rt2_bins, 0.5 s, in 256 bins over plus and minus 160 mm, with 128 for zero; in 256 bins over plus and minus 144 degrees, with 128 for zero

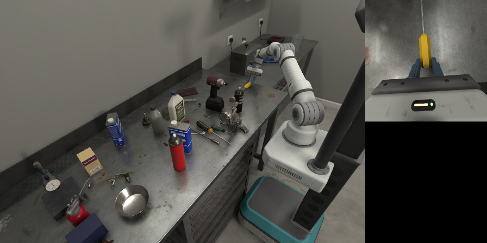R 553 -387 22, -1 54 -84, 100 1 0, 28. Base. Camera -59 950 853, 56 -53 -64, -74 -67 -10

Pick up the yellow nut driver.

0 128 128 166 128 128 128 255 128 128 128
